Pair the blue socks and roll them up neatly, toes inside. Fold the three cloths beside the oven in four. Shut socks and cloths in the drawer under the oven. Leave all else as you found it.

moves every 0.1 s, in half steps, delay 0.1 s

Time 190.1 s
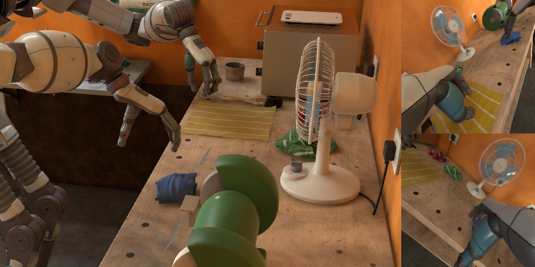C524 R465657599499600491600500490119t521486652i530630653m506630655e369574518 L501652694502600499425502566034t521469653i530415654m506415655e437634812

L508512574500470500500
L508512570500470500500
L508512568500472498500
L507512564500474498500
L507512560500474500500
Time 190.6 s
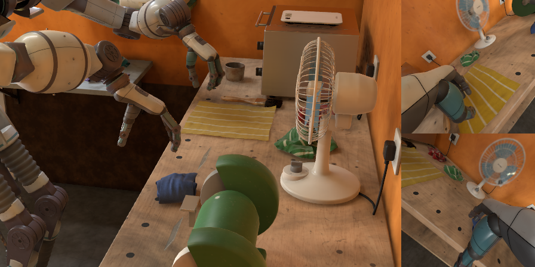C524 R465657599499600491600500490119t521486652i530630653m506630655e369574518 L503656715503600499409503541034t521469653i530415654m506415655e426631824

L509512555500476500500
L508512549500478500500
L506512546500480500500
L505510540500482500500e482486520
L505510534502486500500e485486517
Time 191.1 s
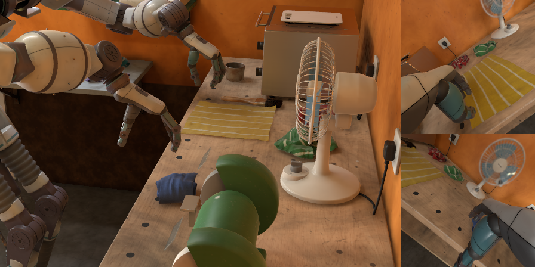C524 R465657599499600491600500490119t521486652i530630653m506630655e369574518 L505659726503600498403503524034t521469653i530415654m506415655e419628831

L504508528502488498500
L503506516
L500502504500498500500
hold
hold
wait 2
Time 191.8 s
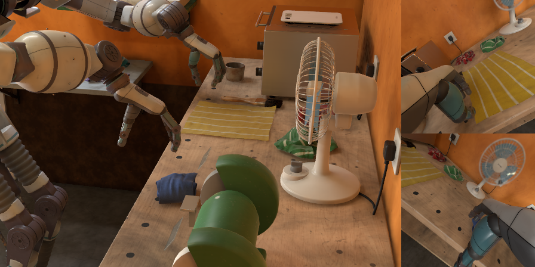C524 R465657599499600491600500490119t521486652i530630653m506630655e369574518 L505660730503600499402504519034t521469653i530415654m506415655e417627832

L500500502
L500500504
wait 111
R500500502
R501502508504500502500
R499504516508502503500
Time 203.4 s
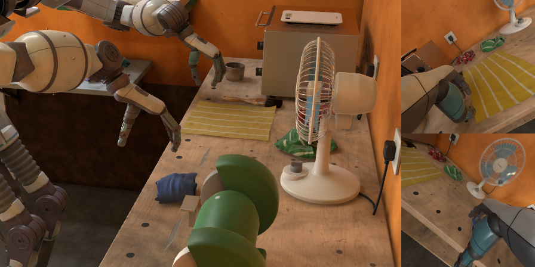C524 R465657599499600491600500490119t521486652i530630653m506630655e369574518 L505660731504600499402504519034t521469653i530415654m506415655e417626833

R498506526514504503500
R497506538520504504500
R498508548525506506500
R497506558529508510500e522498504
R498504566535510511500e522496504
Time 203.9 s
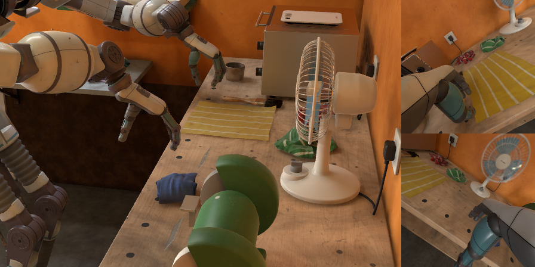C524 R465659610495599509599507486119t521486652i530630653m506630655e373575519 L505660730504600499402504519034t521469653i530415654m506415655e417627833

R496500577539512513500e525502506
R495496585543514514500e525508506
R496490591550516518500e527506508
R496484597554520522500e531510511
R496476599557522527500e533512513
